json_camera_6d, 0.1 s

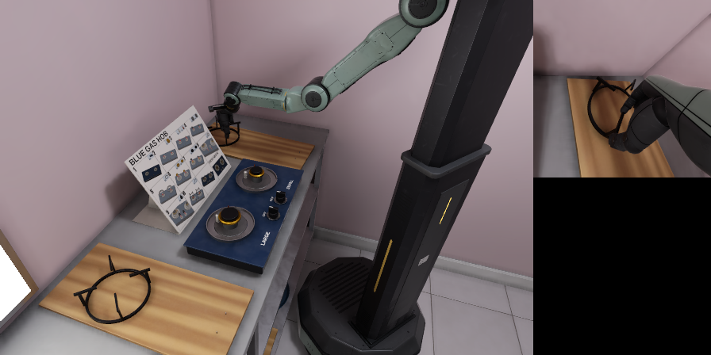R -190 -211 1565, -1 80 60, -37 -56 74, 30, tips 19 21 149, 19 88 150, 8 52 82, -13 49 73. Base. Camera 865, 1 -80 -61
{"arm": {"position": [-0.190, -0.211, 1.565], "rotation": [-0.929, 0.216, -0.302, -0.371, -0.564, 0.738], "gripper": 0.030, "thumb": [0.019, 0.021, 0.149], "index": [0.019, 0.088, 0.150], "middle": [0.008, 0.052, 0.082], "ring": [-0.013, 0.049, 0.073]}, "base": [0.000, 0.000, 0.000]}

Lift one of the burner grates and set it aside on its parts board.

{"arm": {"position": [-0.190, -0.211, 1.565], "rotation": [-0.929, 0.216, -0.302, -0.371, -0.564, 0.738], "gripper": 0.015, "thumb": [0.022, 0.054, 0.140], "index": [0.024, 0.056, 0.141], "middle": [0.008, 0.052, 0.079], "ring": [-0.013, 0.050, 0.071]}, "base": [0.000, 0.000, 0.000]}
